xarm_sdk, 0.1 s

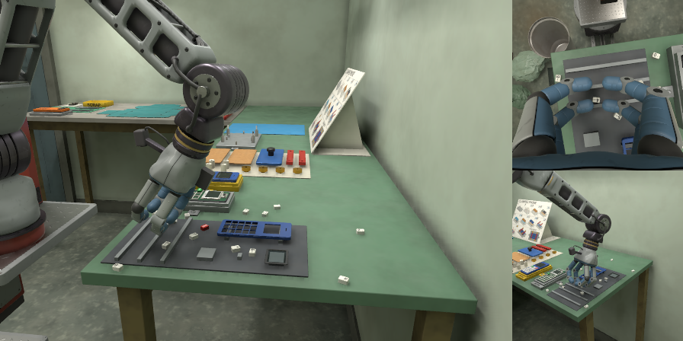R 729 -123 869, -47 6 -88, 12 99 1, 12, tips 18 -14 130, 18 14 131, -18 14 130, -18 -14 131. Base. Camera 964 -663 1141, -11 95 -31, 99 12 0
arm.set_servo_cartesian([728.6, -123.4, 869.4, 179.7, -28.3, 173.2])
arm.set_gripper_position(84)
arm.move_thumb(18.4, -14.3, 130.4)
arm.move_index(18.4, 14.1, 130.7)
arm.move_middle(-18.4, 13.9, 130.4)
arm.move_ring(-18.4, -14.2, 130.7)
base.move(0.0, 0.0, 0.0)

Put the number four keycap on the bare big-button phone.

arm.set_servo_cartesian([728.3, -130.0, 859.3, 179.9, -27.9, 179.6])
arm.set_gripper_position(86)
arm.move_thumb(18.4, -14.5, 130.5)
arm.move_index(18.4, 14.4, 130.7)
arm.move_middle(-18.4, 14.4, 131.1)
arm.move_ring(-18.4, -14.2, 131.0)
base.move(0.1, 0.0, 0.0)
